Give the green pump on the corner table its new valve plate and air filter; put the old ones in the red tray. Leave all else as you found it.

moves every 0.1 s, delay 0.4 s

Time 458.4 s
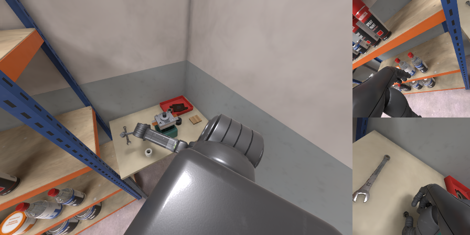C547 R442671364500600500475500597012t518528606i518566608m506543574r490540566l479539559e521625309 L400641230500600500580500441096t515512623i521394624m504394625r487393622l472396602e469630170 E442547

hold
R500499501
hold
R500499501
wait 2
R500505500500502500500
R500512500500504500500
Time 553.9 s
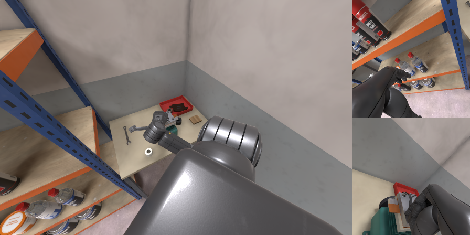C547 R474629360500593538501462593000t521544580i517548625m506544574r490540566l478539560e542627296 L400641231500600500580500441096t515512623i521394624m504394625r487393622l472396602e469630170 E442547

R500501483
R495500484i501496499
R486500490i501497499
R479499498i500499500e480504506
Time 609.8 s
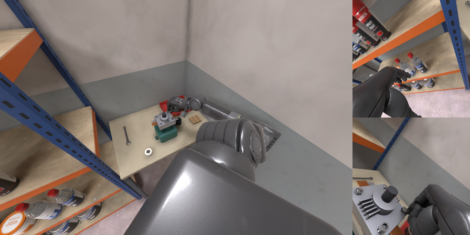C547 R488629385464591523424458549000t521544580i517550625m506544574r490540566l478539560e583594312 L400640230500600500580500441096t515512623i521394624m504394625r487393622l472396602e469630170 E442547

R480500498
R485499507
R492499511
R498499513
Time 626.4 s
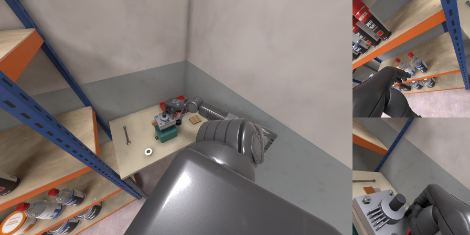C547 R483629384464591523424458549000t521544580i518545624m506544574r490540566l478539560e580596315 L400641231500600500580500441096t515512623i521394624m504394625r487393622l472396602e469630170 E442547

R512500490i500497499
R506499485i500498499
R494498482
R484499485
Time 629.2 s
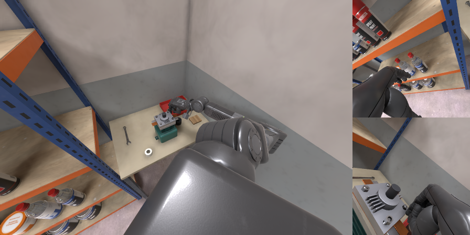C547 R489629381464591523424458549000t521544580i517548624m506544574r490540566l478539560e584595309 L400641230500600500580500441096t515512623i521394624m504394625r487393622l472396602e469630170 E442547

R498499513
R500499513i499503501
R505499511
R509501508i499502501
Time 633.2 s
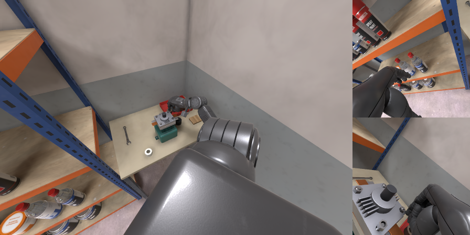C547 R488629387464590523424457549000t521544580i517548624m506544574r490540566l478539560e556621301 L400640230500600500580500441096t515512623i521394624m504394625r487393622l472396602e469630170 E442547

hold
hold
R501492494
R505486487500499499500
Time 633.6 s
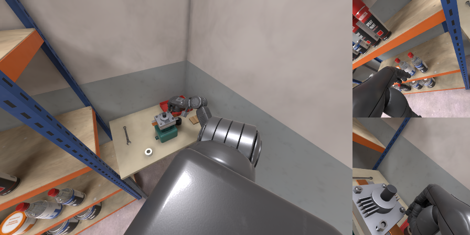C547 R488629387464591523424458549000t521544580i517548624m506544574r490540566l478539560e550624299 L400641230500600500580500441096t515512623i521394624m504394625r487393622l472396602e469630170 E442547

R514486473499499498500e513499483
R520493463498498497500e516500473
R517501467
R510506479499499499500
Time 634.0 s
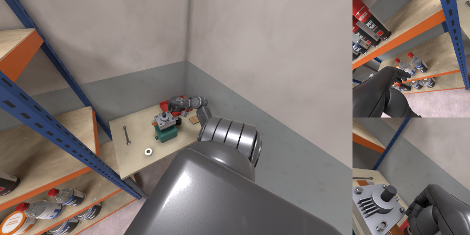C547 R490626384465591523423458549000t521544580i517548624m506544574r490540566l478539560e552624298 L400641230500600500580500441096t515512623i521394624m504394625r487393622l472396602e469630170 E442547

R503506492
R500504498
hold
hold
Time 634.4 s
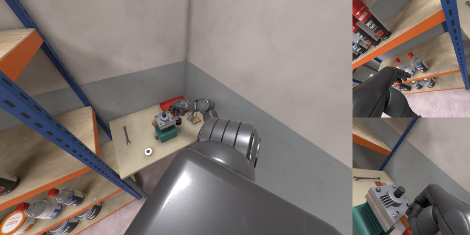C547 R496626373467592521422461548000t521544580i517548624m506544574r490540566l478539560e556624289 L400640231500600500580500441096t515512623i521394624m504394625r487393622l472396602e469630171 E442547

R499499499
hold
hold
hold
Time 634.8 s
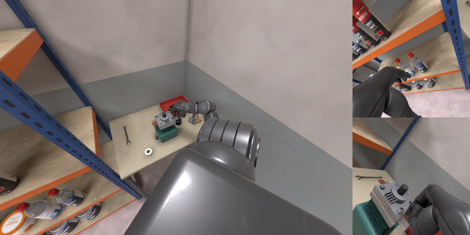C547 R496627373467592521422461548000t521544580i517548624m506544574r490540566l478539560e557624288 L400640231500600500580500441096t515512623i521394624m504394625r487393622l472396602e469630170 E442547

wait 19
R503501492
R507503484
R501503478e511496478
R490501479e512495484
R481500487e505497495
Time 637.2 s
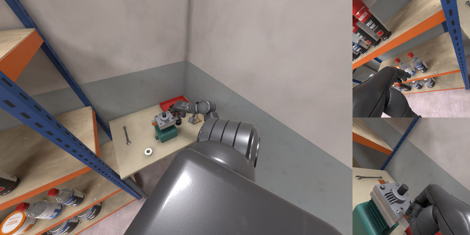C547 R497627372467592521422461548000t521544580i517548624m506544574r490540566l478539560e557624287 L400640231500600500580500441096t515512623i521394624m504394625r487393622l472396602e469630170 E442547

R479500498
R484500507
R492499512
R498499513
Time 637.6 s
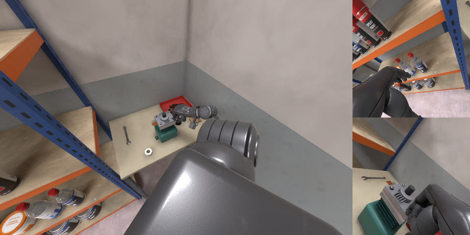C547 R495628365467592521422461548000t521544580i517548624m506544574r490540566l478539560e560622281 L400640231500600500580500441096t515512623i521394624m504394625r487393622l472396602e469630171 E442547

R500499513
R504499511i499504502
R509499509
R512500504i499502501
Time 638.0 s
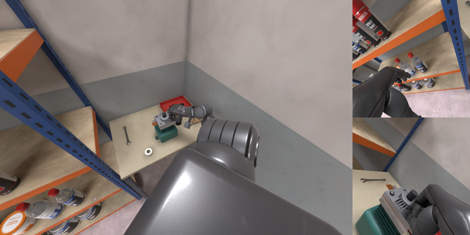C547 R491628368467592520422461548000t521544580i518548624m506544574r490540566l478539560e559623285 L400641231500600500580500441096t515512623i521394624m504394625r487393622l472396602e469630170 E442547

R512500498
R512499493i500498499
R510499489i501495499
R501500484i501494498
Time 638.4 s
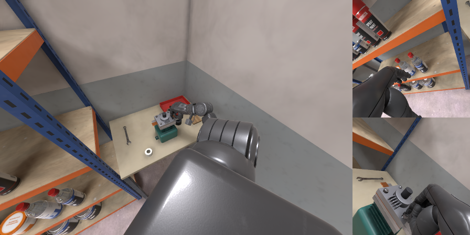C547 R494628371467592521422461548000t521544580i516554626m506544574r490540566l478539560e560622287 L400641230500600500580500441096t515512623i521394624m504394625r487393622l472396602e469630170 E442547

R490499482
R481499487i500499500
R480499498
R485500507
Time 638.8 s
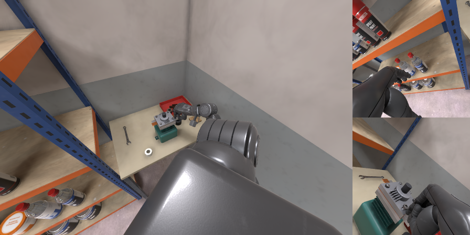C547 R497628367467592521422461548000t521544580i517547624m506544574r490540566l478539560e562621283 L400641231500600500580500441096t515512623i521394624m504394625r487393622l472396602e469630170 E442547

R492500512
R497499513
R500499513
R505499512i500502501e499500508
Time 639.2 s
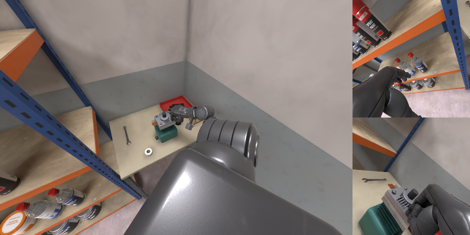C547 R491629366467592521422461548000t521544580i517547624m506544574r490540566l478539560e559623283 L400641231500600500580500441096t515512623i521394624m504394625r487393622l472396602e469630170 E442547

R510499510i500502501
R513500504
R513500498
R513500492i500497499
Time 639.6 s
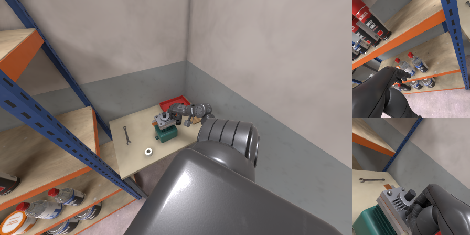C547 R491628370466592520422461548000t521544580i517549625m506544574r490540566l478539560e559623287 L400641231500600500580500441096t515512623i521394624m504394625r487393622l472396602e469630171 E442547

R511499488i500496499
R501500482i500496499
R490499481i500499500
R481500488i500501500
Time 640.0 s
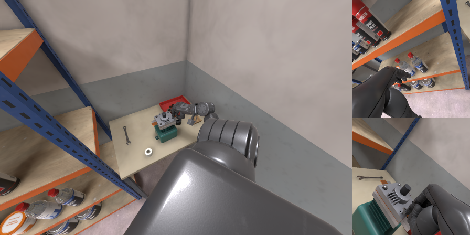C547 R496628371467592521422461548000t521544580i517550625m506544574r490540566l478539560e561622285 L400640230500600500580500441096t515512623i521394624m504394625r487393622l472396602e469630170 E442547

R481499499
R485500507
R492500511i500499500
R497499513
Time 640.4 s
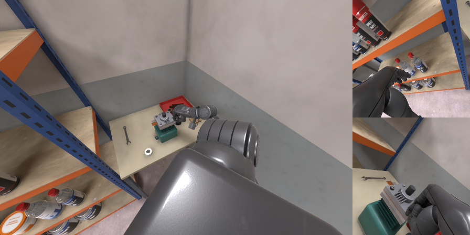C547 R494628365467592521422461548000t521544580i517547624m506544574r490540566l478539560e561622281 L400640231500600500580500441096t515512623i521394624m504394625r487393622l472396602e469630171 E442547

R500499513i500499500
R504499511
R509499509
R513499504i500499500e504498498
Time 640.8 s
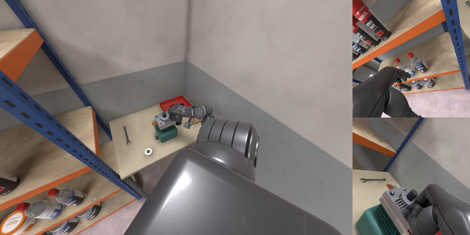C547 R491629368467592521422461548000t521544580i517548625m506544574r490540566l478539560e559623285 L400640231500600500580500441096t515512623i521394624m504394625r487393622l472396602e469630170 E442547

R514500498
R514500492i501496499
R511500488
R501499483i500498499
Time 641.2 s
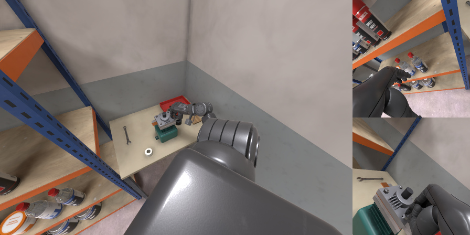C547 R494628372467592521422461548000t521544580i517551625m506544574r490540566l478539560e560622287 L400641230500600500580500441096t515512623i521394624m504394625r487393622l472396602e469630170 E442547

R489499482i499500500
R481500488i500501500
R480500498
R485500507
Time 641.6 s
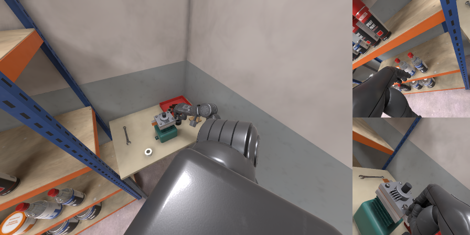C547 R497628367466592521422461548000t521544580i517546624m506544574r490540566l478539560e561622283 L400641231500600500580500441096t515512623i521394624m504394625r487393622l472396602e469630170 E442547

R492499511
R498499513
R500499513
R504499512i499505502
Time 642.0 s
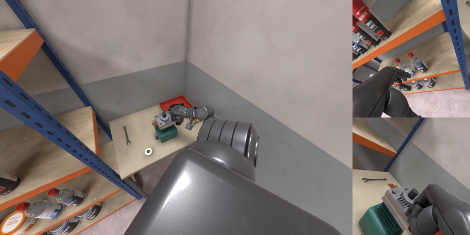C547 R491629366467592521422461548000t521544580i518545624m506544574r490540566l478539560e559623283 L400641231500600500580500441096t515512623i521394624m504394625r487393622l472396602e469630171 E442547

R510499511i499502501
R514500505i499503501
R514500499i500499500e505499493
R513500492i500497499
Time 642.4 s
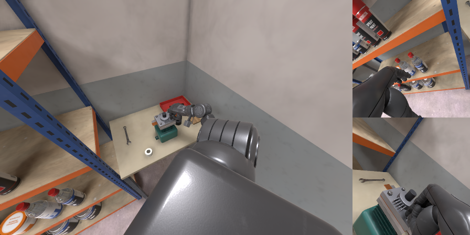C547 R492629371466592521422461548000t521544580i517549625m506544574r490540566l478539560e559623287 L400641231500600500580500441096t515512623i521394624m504394625r487393622l472396602e469630171 E442547

R511499488i500496499
R501499483i500497499
R489499482
R481500488i500499500
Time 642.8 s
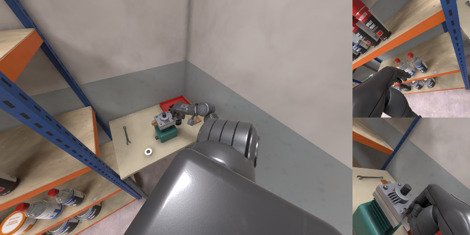C547 R496629370466592521422461548000t521544580i517551625m506544574r490540566l478539560e560622285 L400640230500600500580500441096t515512623i521394624m504394625r487393622l472396602e469630170 E442547

R480500498
R485500507
R492499512
R498499514
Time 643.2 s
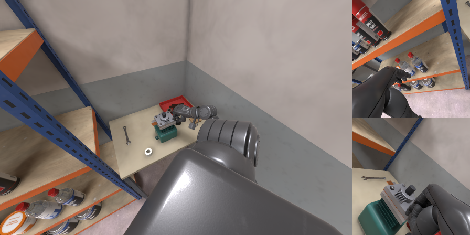C547 R494629365467592521422461548000t521544580i517547624m506544574r490540566l478539560e560623281 L400640231500600500580500441096t515512623i521394624m504394625r487393622l472396602e469630171 E442547

R500499513
R504499511
R509499509
R512499504
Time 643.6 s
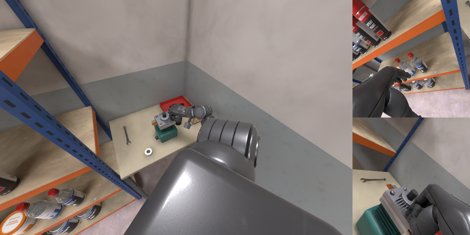C547 R491629369466592520422461548000t521544580i517547624m506544574r490540566l478539560e558623285 L400640231500600500580500441096t515512623i521394624m504394625r487393622l472396602e469630170 E442547

R512500499
R507500499
R502500502i501496499
R499499503i501497499
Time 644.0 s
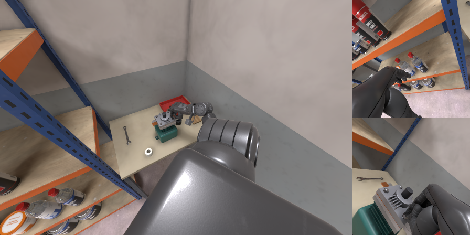C547 R494629371467592521422461548000t521544580i517551626m506544574r490540566l478539560e560622287 L400640230500600500580500441096t515512623i521394624m504394625r487393622l472396602e469630170 E442547

Ri500499500
hold
hold
Ri500501500
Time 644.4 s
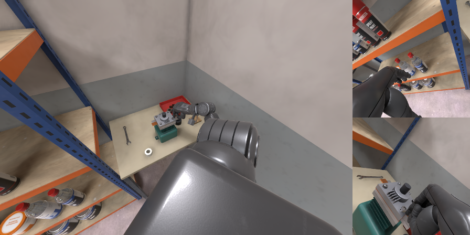C547 R496629372467592521422461548000t521544580i518547624m506544574r490540566l478539560e560622287 L400640231500600500580500441096t515512623i521394624m504394625r487393622l472396602e469630170 E442547

R502499496
R507500489e502500487
R505500483i500502501
R495499479i500502501
R484499483
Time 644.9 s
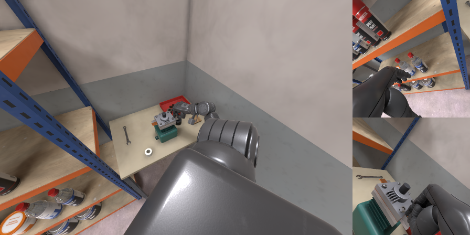C547 R496629372467592521422461548000t521544580i518546624m506544574r490540566l478539560e561622287 L400640231500600500580500441096t515512623i521394624m504394625r487393622l472396602e469630170 E442547

R480500492
R482500503
R488499510
R495499513
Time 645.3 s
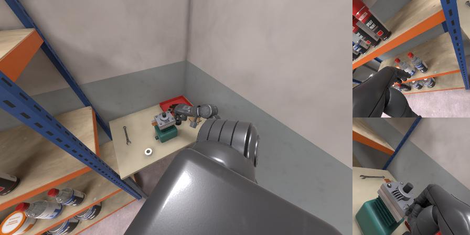C547 R496629365467592521422461548000t521544580i518547624m506544574r490540566l478539560e560622281 L400640231500600500580500441096t515512623i521394624m504394625r487393622l472396602e469630171 E442547

R499499513
R502499512
R507499511
R511499506i499499500
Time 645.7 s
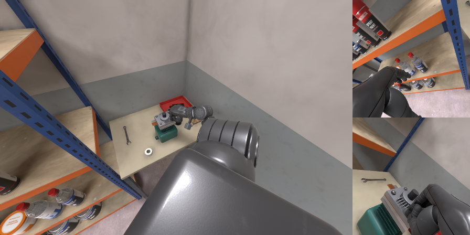C547 R491629368467592521422461548000t521544580i518548625m506544574r490540566l478539560e558623284 L400640231500600500580500441096t515512623i521394624m504394625r487393622l472396602e469630170 E442547

R513500501
R513500494i500497499
R513500490i500496499
R506499485i500496499e502500484
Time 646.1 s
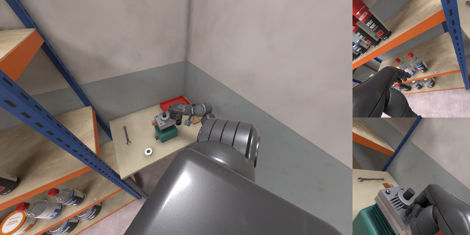C547 R493629371467592521422461548000t521544580i517550625m506544574r490540566l478539560e559623288 L400641231500600500580500441096t515512623i521394624m504394625r487393622l472396602e469630170 E442547

R495499482i500499500e501500484
R485499485i500501500e505498491
R480500493e506497502
R483499503e501499510
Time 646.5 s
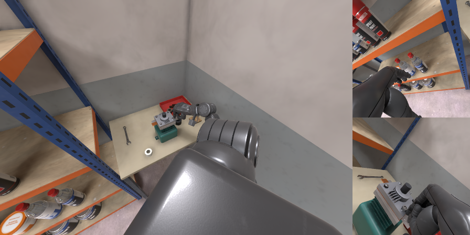C547 R498629369467592521422461548000t521544580i517547624m506544574r490540566l478539560e561622283 L400640230500600500580500441096t515512623i521394624m504394625r487393622l472396602e469630170 E442547

R489499509i500499500
R495499513
R498500513i500499500
R502499513i500502501
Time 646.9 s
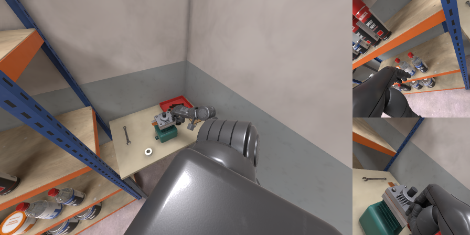C547 R493629365467592521422461548000t521544580i517548624m506544574r490540566l478539560e562621283 L400641231500600500580500441096t515512623i521394624m504394625r487393622l472396602e469630171 E442547

R507500511
R512499507
R513500501
R514500495i500497499
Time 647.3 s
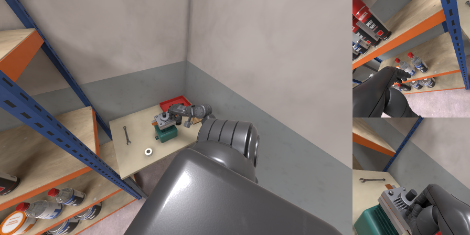C547 R491629369466592520422461548000t521544580i517548625m506544574r490540566l478539560e562621288 L400641231500600500580500441096t515512623i521394624m504394625r487393622l472396602e469630171 E442547

R513500490i500496499
R507499485i500495498
R495499481
R485500484i500501500
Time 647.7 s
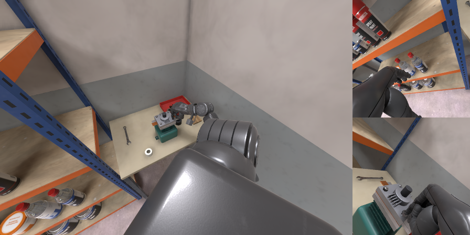C547 R496629371467592521422461548000t521544580i517551626m506544574r490540566l478539560e564620287 L400640230500600500580500441096t515512623i521394624m504394625r487393622l472396602e469630170 E442547

R480500493i500501500
R483499503i500499500
R489499510
R495499513i500499500
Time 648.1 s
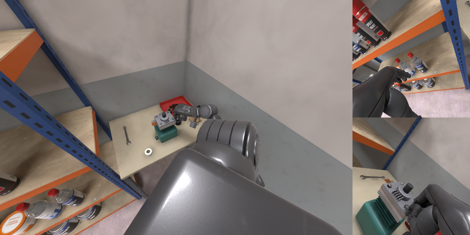C547 R495629365467592521422461548000t521544580i517546624m506544574r490540566l478539560e564620282 L400641231500600500580500441096t515512623i521394624m504394625r487393622l472396602e469630171 E442547

R498499513i500501501
R502499512i499503501
R508499512i499503501
R512499508i500502501
